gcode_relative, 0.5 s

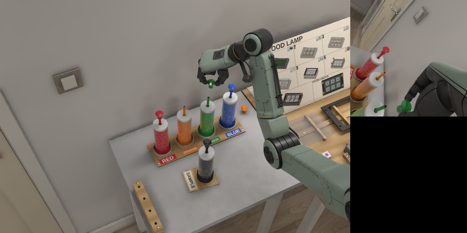R 714 196 285, 20 -3 -98, 39 92 5, 13, tips 19 33 149, 21 75 150, 8 54 76, -13 51 67. Camera -217 495 1339, 60 -11 -79, -21 -98 -2

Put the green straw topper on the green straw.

G91 G1 X-14.0 Y9.2 Z-15.8 A-0.2 B0.1 C-3.3 S0.0
M100 (thumb) 1.0 1.0 -0.5
M100 (ring) 0.0 1.0 0.1
